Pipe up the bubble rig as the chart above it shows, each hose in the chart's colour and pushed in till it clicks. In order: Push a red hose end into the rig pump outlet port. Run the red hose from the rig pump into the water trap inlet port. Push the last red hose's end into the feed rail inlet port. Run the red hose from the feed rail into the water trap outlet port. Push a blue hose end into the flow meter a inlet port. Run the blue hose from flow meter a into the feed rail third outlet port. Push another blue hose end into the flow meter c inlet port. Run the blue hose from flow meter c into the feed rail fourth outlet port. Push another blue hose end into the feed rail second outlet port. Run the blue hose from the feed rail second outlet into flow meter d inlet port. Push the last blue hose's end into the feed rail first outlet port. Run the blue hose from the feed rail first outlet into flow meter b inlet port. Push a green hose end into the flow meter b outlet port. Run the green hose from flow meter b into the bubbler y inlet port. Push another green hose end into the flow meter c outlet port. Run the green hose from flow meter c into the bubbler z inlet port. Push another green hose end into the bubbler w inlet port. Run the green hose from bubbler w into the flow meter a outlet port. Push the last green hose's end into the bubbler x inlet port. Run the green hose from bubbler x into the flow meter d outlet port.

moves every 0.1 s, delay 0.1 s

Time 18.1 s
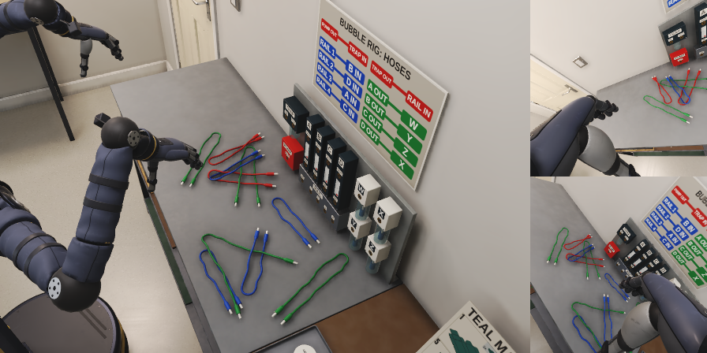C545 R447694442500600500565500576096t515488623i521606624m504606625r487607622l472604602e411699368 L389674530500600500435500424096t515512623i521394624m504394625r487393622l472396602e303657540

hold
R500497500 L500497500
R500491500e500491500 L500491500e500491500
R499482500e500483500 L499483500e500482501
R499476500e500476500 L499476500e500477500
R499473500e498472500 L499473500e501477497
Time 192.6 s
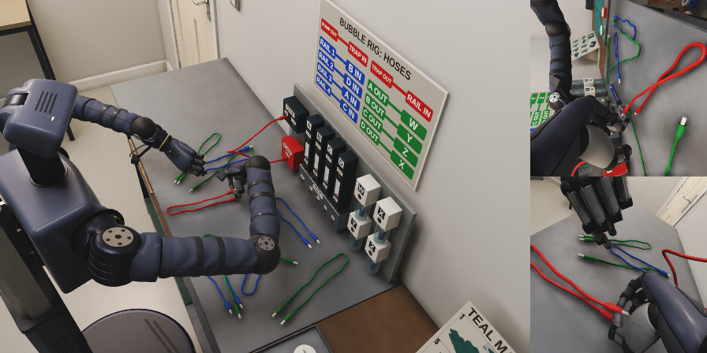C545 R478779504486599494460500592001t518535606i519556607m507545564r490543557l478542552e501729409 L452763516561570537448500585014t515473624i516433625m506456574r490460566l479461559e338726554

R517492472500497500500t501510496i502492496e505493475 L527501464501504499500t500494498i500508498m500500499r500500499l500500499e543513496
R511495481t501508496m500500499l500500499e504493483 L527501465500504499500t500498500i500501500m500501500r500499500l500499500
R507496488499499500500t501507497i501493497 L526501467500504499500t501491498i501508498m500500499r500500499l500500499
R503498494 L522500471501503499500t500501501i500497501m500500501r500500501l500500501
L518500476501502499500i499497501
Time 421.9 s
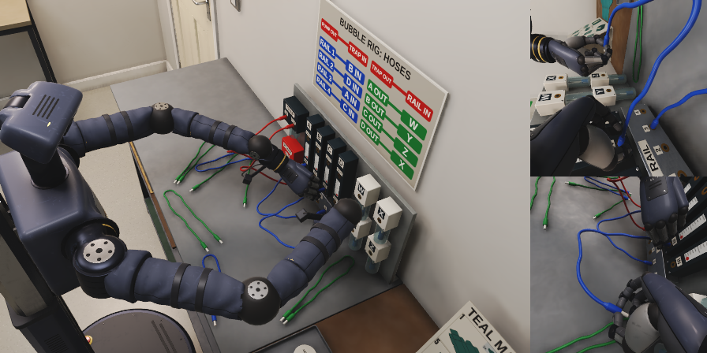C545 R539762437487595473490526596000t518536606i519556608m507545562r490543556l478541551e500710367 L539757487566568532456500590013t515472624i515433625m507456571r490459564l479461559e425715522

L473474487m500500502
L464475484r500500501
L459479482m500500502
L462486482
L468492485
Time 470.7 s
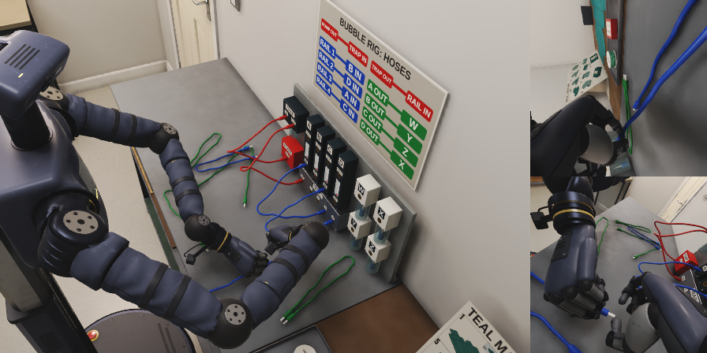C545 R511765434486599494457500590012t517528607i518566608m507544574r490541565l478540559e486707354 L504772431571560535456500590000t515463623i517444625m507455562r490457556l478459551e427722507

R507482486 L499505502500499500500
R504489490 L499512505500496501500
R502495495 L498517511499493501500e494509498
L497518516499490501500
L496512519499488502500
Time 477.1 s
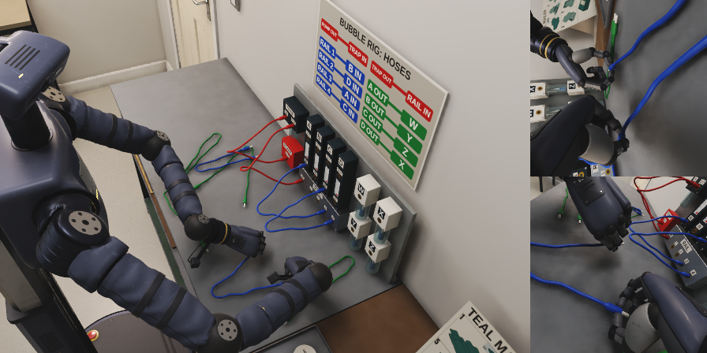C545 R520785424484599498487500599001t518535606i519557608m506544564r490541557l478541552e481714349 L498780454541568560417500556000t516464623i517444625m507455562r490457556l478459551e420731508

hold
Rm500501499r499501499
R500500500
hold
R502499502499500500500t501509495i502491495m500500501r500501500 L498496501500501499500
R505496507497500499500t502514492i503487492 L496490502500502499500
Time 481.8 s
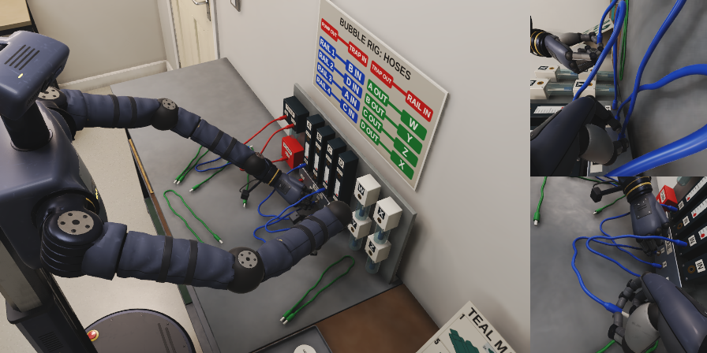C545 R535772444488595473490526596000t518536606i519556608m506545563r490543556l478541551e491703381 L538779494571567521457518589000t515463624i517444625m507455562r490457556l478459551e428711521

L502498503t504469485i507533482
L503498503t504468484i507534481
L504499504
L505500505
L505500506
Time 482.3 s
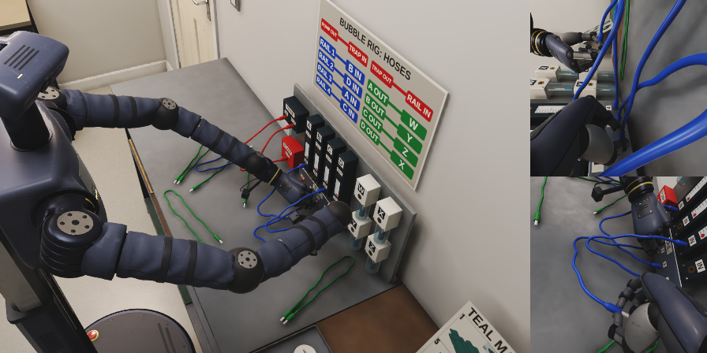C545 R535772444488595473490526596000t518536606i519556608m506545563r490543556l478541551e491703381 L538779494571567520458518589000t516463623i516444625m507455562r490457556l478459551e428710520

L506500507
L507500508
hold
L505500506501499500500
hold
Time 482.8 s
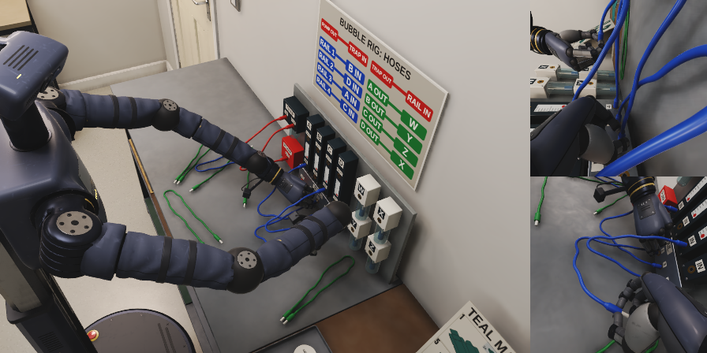C545 R535772444488595473490526596000t518536606i519556608m506545563r490543556l478541551e491703381 L539779494571568520458518589000t517463623i516444626m507455562r490457556l478459551e429710519

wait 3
Rt502514493 L504500506
L502500504t502472487i506530484m500500501r499500500l500500501
L500500502t500487495i503514493m500502504r500502503l501502502
L500500501t499503500i500497499m500501506r500502505l501502505
L499500501t498508501i498492500m499501509r500501508l501501507
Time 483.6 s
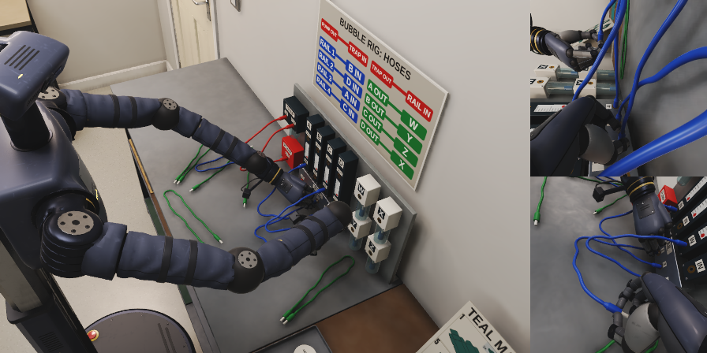C545 R536772444488595473490526596000t519536606i519555608m506545563r490543556l478541551e491703381 L539779494571567521457518589000t517463623i517443625m507457565r490459558l478460553e429710520

L499500500t498509501i498492500r500501506l500501506
Li498494500m500500505r500500504
L497496498t499502500i499498500l500500501
L494491497r500500501
L493488497t500499500i500501500
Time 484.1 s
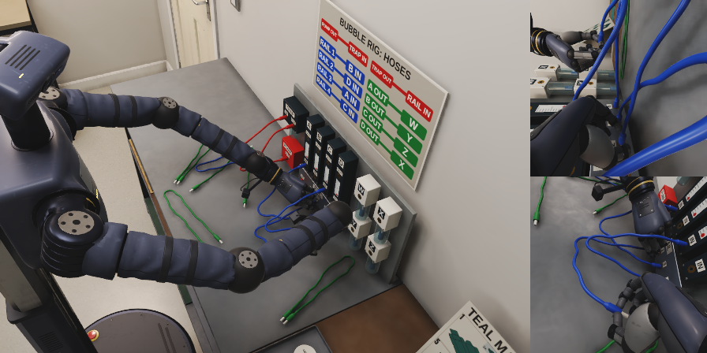C545 R536772444487595473490526596000t519536606i519555608m506545563r490543556l478541551e491703381 L538778494571567521457517589012t515472624i515434625m506457574r490460566l478461559e428709521

L493489498
L495493499
Lm499499501
hold
hold
L500505499t501497499i501503499m500500499
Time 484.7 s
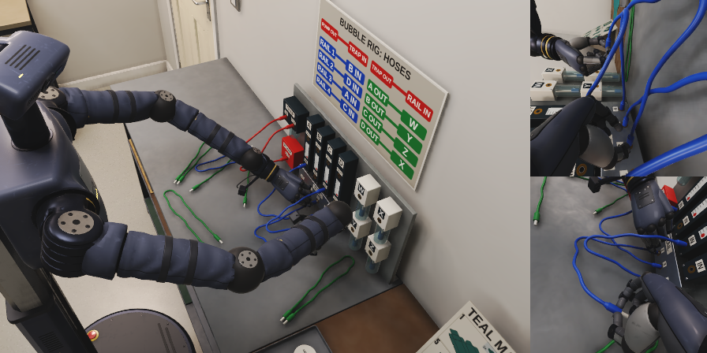C545 R536772444488595473490526596000t519536606i519555608m506545563r490543556l478541551e491703381 L536774493571567521457517589011t515471624i515435625m506456575r490460566l478461559e426707526

L501510499t502488497i502512497m500500497r500500498l500500499
L501511499t500495499i500504499m500500499r500500499l501500500
L501508499t501487496i501512496m500500498r500500498l501500498
Lt499502501i499498501m500500501r500500501l500500501
Lt501493498i501507498m500500499r500500499l500500499
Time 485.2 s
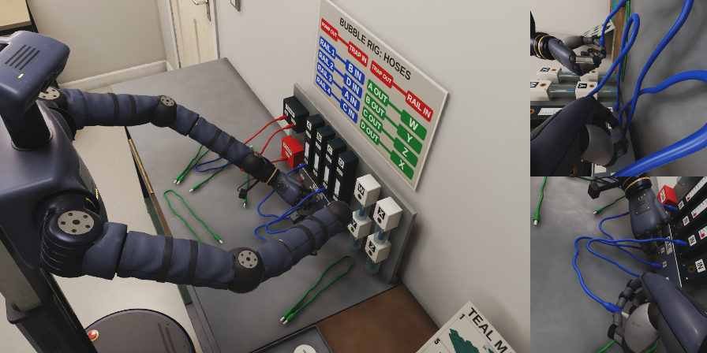C545 R536772444488595473490526596000t519536606i519555608m506545563r490543556l478541551e491703381 L536778493571567521457518589000t516462622i516443623m506456572r490460565l479461559e426710523

Lt500509503i499492503m500500502r500500502l500500501
L500500500t499511503m500500503r500500501
Li499492502
Lt499495500i500504500m500500501
L501500500t500491499i500507499m500500499
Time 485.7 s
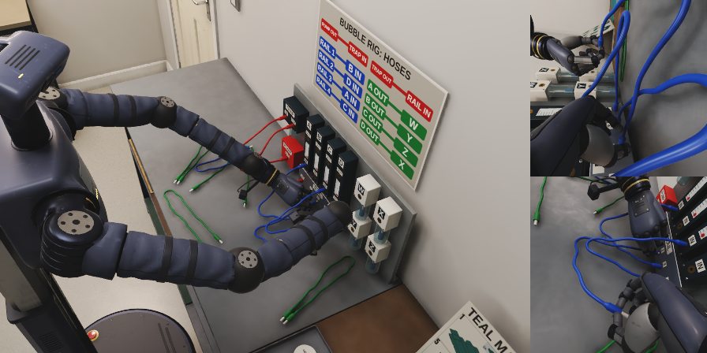C545 R536772444488595473490526596000t519536606i519555608m506545563r490543556l478541551e491703381 L536779493571567521457518589011t515472625i515436626m506456575r490460566l479461559e426710523

Lt500491499i500507499
L501500500t501494500i501506500
L501500500t501500500i500502500
Lt501494498i501506498m500500499
Lt500490497i501509497m500500497r500500498l500499498
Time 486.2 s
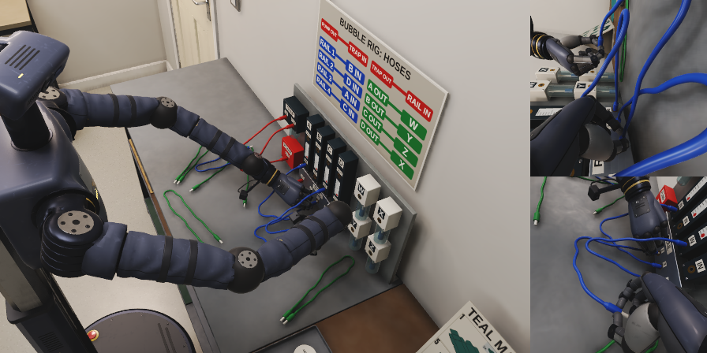C545 R535772444488595473490526596000t519536606i519555608m506545563r490543556l478541551e491703381 L537779493571567521457518589000t515464625i516443626m506456574r490460566l479461559e427710522

Lr500500497l501500497
Lm500500497r500500497l501500497
Lm500500497r500500497l500500498
L502500502r500499498
L503500503m500500499r500499500
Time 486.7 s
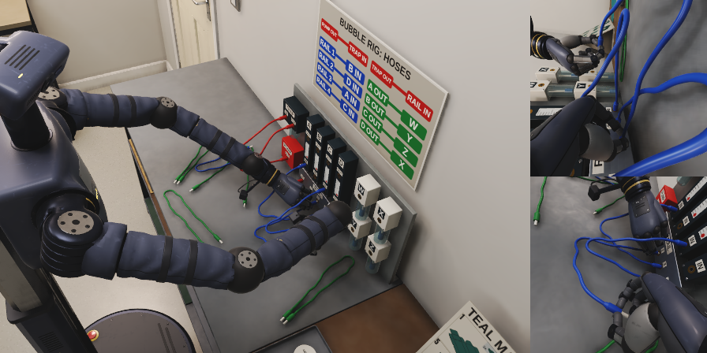C545 R535772444488595473490526596000t519536606i519555608m506545563r490543556l478541551e491703381 L537779493571567521457518589000t515462625i516444626m506456570r490460562l479461556e427710522

L504500504t500491497m500500501l500500501
L505500505
hold
L505501505
hold
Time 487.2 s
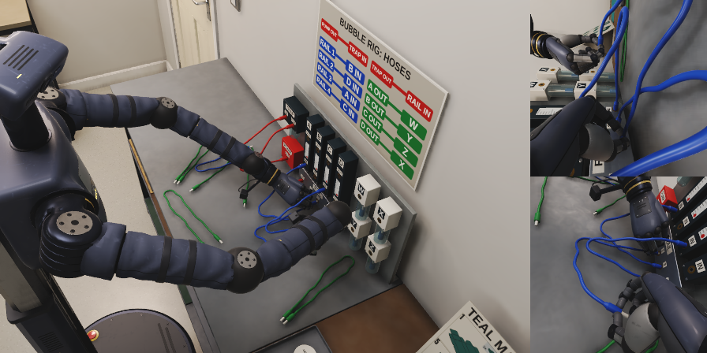C545 R535772444488595473490526596000t519536606i519555608m506545563r490543556l478541551e491703381 L537779493571567520458518589000t517462625i516444626m506456570r490459562l478461556e427710521

hold
hold
L505500506
L506500506
hold
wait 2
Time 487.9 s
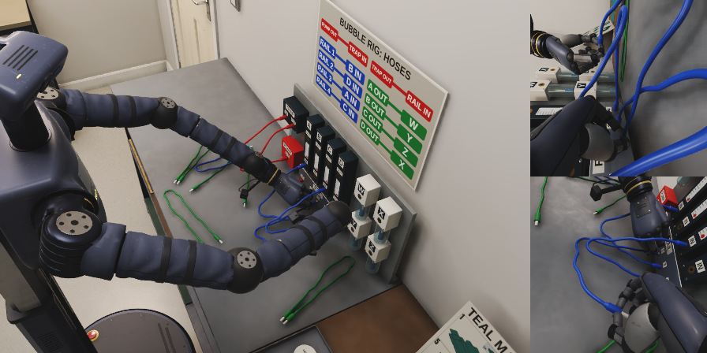C545 R535772444488595473490526596000t519536606i519555608m506545563r490543556l478541551e491703381 L537779493571568520458518589000t517462625i516444626m506456570r490459562l478461556e428710521

hold
L506501507
L506500508
L507500510
L508500512
L509500513
L511500514
L511501514
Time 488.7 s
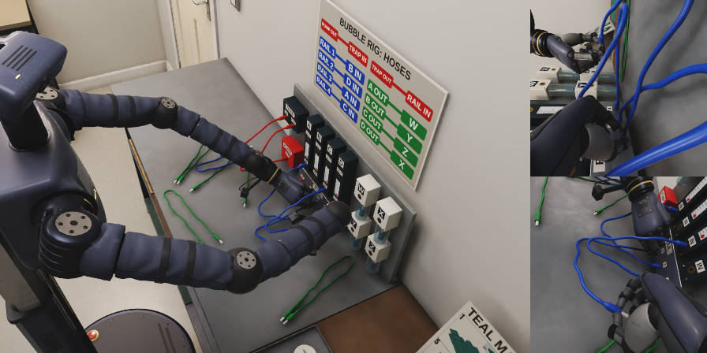C545 R535772443488596473491526596000t519536606i519555608m506545563r490543556l478541551e491703381 L537778494571568519458518589000t518462625i516443626m506456570r490459562l478461556e428709521

L511501514
L507503508t498491497i502512496
L503504507t500494498i502510497
hold
Lr500500501
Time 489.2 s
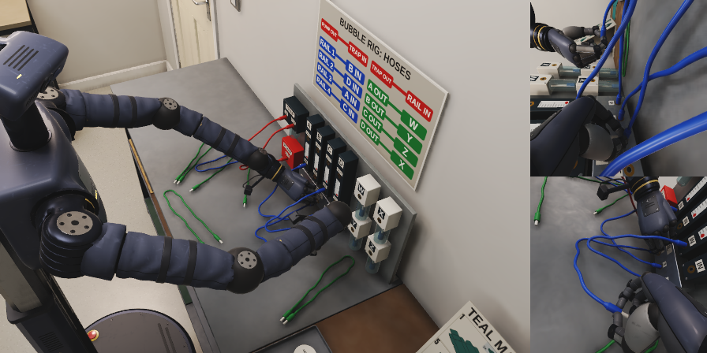C545 R535772444488595473491526596000t519536606i519555608m506545563r490543556l478541551e491703381 L540777496571567520458518589000t516459623i516443626m506456570r490459562l478461556e430709519

hold
Lt500497499i501507498
L500505504t500499500i500502500r500500499
L499505503t500501500i500499500
Lt500502500i500498500
L499504502t501504500i500498499
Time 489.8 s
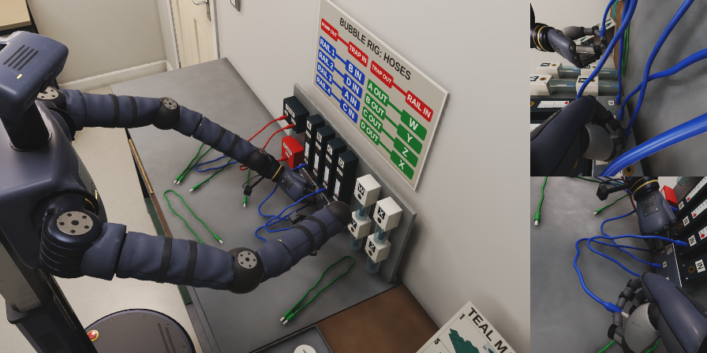C545 R535772444488595473490526596000t519536606i519555608m506545563r490543556l478541551e491703381 L540777496571567521457518589000t515459623i516441627m506456570r490459562l478461557e429709519

Lt501505500i500497499
Lt500509501i499495499m500500502r500500502l500500501
Ll500500502
L500501500t500506501i500497499m500500502
Lt500503500i500499499m500500502r500500502
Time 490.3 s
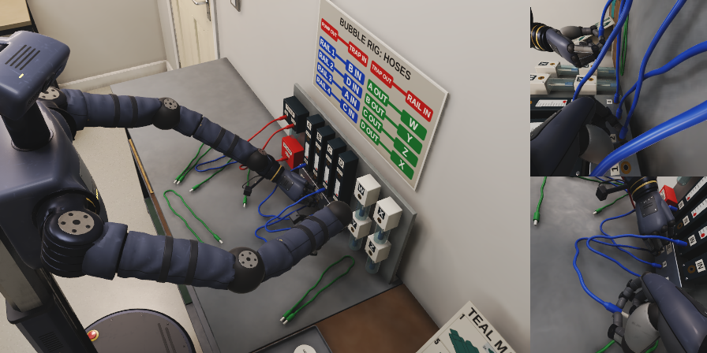C545 R536772444488595473490526596000t519536606i519555608m506545563r490543556l478541551e491703381 L540779497571567521457517589008t515468624i515434626m506456572r490459564l478461558e429709520

Li500501500l501500501
L498498498t500501500
L495495496
L493491494i500501500
Rt502514494i503485489 L491490492
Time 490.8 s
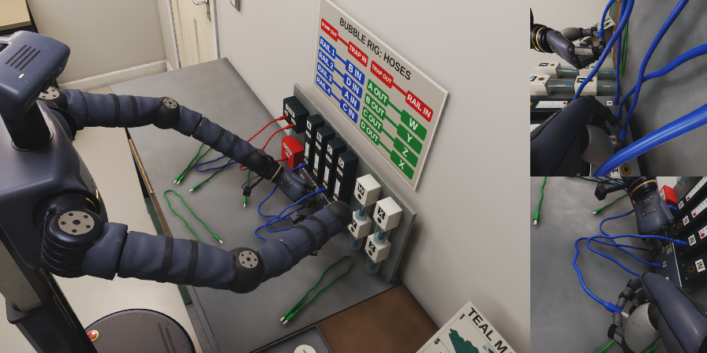C545 R536772444488595473490526596000t519536606i519555608m506545563r490543556l478541551e491703381 L539778496571567521457517589011t515471624i515434625m506456574r491459565l479461559e428709521

L492491493
L494494495
hold
hold
Lm500501501
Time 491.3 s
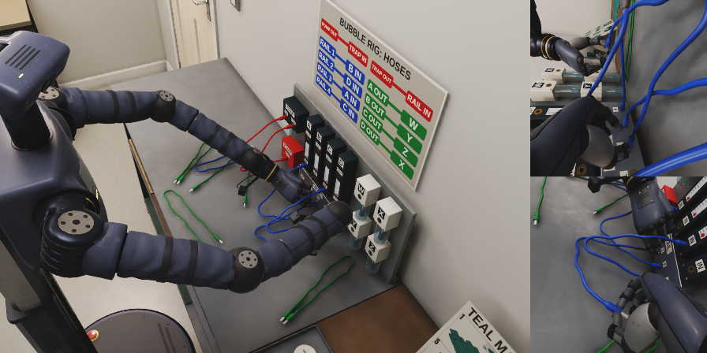C545 R536772444488595473490526596000t519535606i519555608m506545563r490543556l478541551e491703381 L536774493571567521457517589011t515471624i515435625m506456574r491459566l479461559e426707526

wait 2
L500502500t501493498i501506498m500500499
L501505500t500499500i500502500m500499500
L501509500t501492498i501508498m500499499r500500499l500500499
L501511500t501484495i502516495m500500497r499500497l500500497
L501508500t499503501i499497501m500500501r500501501l500500501
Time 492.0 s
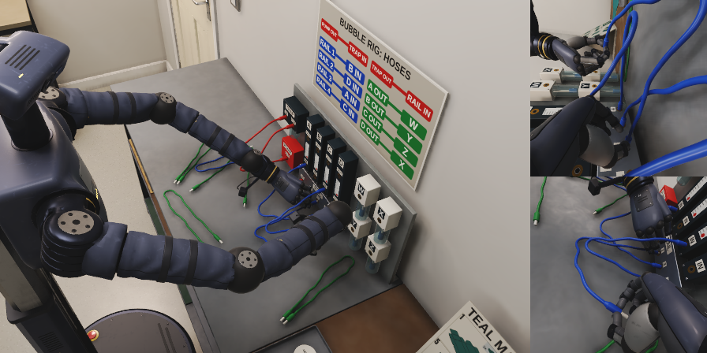C545 R536772444488595473490526596000t519535606i519555608m506545563r490543556l478541551e491703381 L536777493571567521457517589001t516465623i516442624m506456574r490459565l479461559e426710524

L501505500m500500501r500500502
Lt499511503i498489503m500500502r500500502l500500502
Lt500504501i500497501
hold
Lt500499500
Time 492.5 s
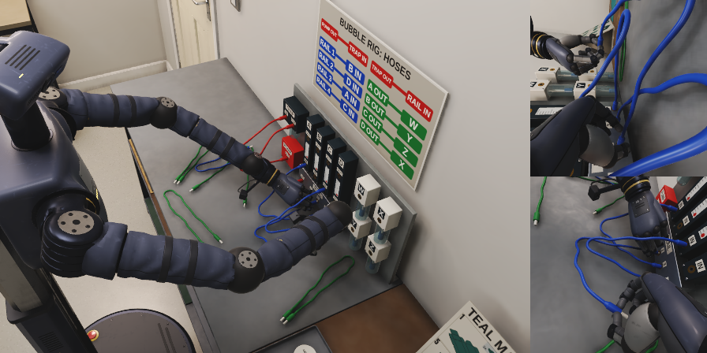C545 R536772444488595473490526596000t519535606i519555608m506545563r490543556l478541551e491703381 L536779493571567521457518589009t515471625i516436626m506456575r490460566l479461560e426711522

Lt500493500i500505500
Rt500514493 L501500500i500506500
L501501501t500494500i500507500
Lt500494500i501507500
L500500500t500498499i500503499
Lt501492497i502509497m500500498r500500499l500500499
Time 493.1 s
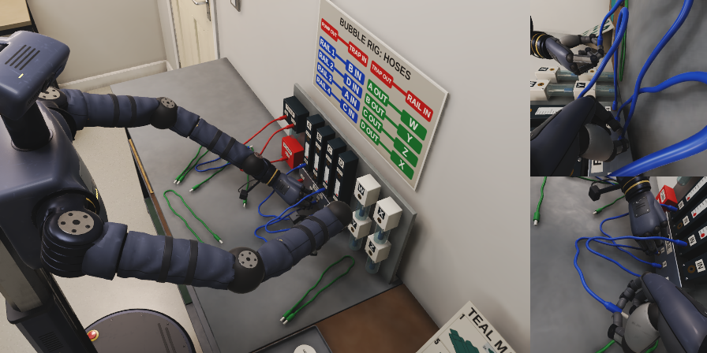C545 R535772444488595473490526596000t519536606i519555608m506545563r490543556l478541551e491703381 L537779493571567521457518589000t515464625i516443627m506457575r490460566l479461560e427711522

Lt501486496i502514495m500500497r500500497l501500497
Lt501486496i502514496m500500497
Li502514496m500500497r500500497l501500497
Lt501486496m500500497r500500497
Lt501484495i503516494m500500497r500500497l500500498
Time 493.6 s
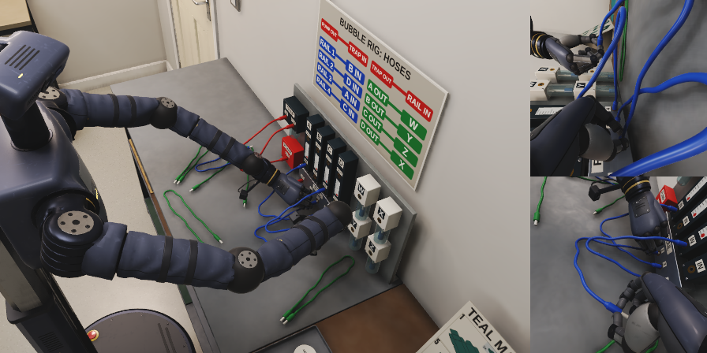C545 R535772444488595473490526596000t519536606i519555608m506545563r490543556l478541551e491703381 L537779493571567521457518589000t515463625i516444626m506456571r490460562l479461556e427711522

L502500502t502476491i504523490m500500497r500500497l500500498
L503500503t503468485i506532484m500500497r500500497l500499498
L504500504t504464482i507536480m500500497l500499498
L504500504t504461479i507539477m500500497r500499498l500499498
L505500505t505458475i509541473
